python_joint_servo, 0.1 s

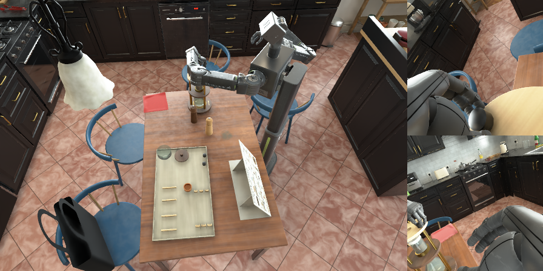R joints -49 43 67 130 120 -67 21, 301 -342 448, 7 86 -50, 100 -9 0, 27, tips 13 20 105, 18 59 106, 3 59 106, -11 60 102, -23 61 92. L joints 93 26 -102 80 122 -54 -51, 537 13 346, 0 2 -100, 6 100 2, 23, tips 11 -21 104, 20 -57 105, 5 -56 105, -8 -36 47, -18 -35 43. Torso joints 865. Base. Camera -268 1220 1516, 32 -49 -81, -84 -55 0
right.servo_j([-0.858, 0.745, 1.169, 2.267, 2.096, -1.167, 0.375])
right.gripper.move(0.027)
right.move_thumb(0.013, 0.020, 0.105)
right.move_index(0.018, 0.059, 0.106)
right.move_middle(0.003, 0.059, 0.106)
right.move_ring(-0.011, 0.060, 0.102)
right.move_little(-0.023, 0.061, 0.092)
left.servo_j([1.624, 0.458, -1.781, 1.404, 2.132, -0.944, -0.895])
left.gripper.move(0.023)
left.move_thumb(0.011, -0.021, 0.104)
left.move_index(0.020, -0.057, 0.105)
left.move_middle(0.005, -0.056, 0.105)
left.move_ring(-0.008, -0.036, 0.047)
left.move_little(-0.018, -0.035, 0.043)
torso.move(0.865)
base.move(0.000, 0.000, 0.000)

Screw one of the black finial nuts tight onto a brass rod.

right.servo_j([-0.858, 0.746, 1.170, 2.263, 2.097, -1.168, 0.374])
right.move_ring(-0.011, 0.059, 0.102)
left.servo_j([1.849, 0.484, -2.078, 1.674, 1.800, -0.539, -0.024])
left.gripper.move(0.029)
left.move_thumb(0.012, -0.019, 0.104)
left.move_index(0.020, -0.061, 0.106)
left.move_middle(0.005, -0.060, 0.105)
left.move_ring(-0.009, -0.036, 0.047)
left.move_little(-0.018, -0.034, 0.043)
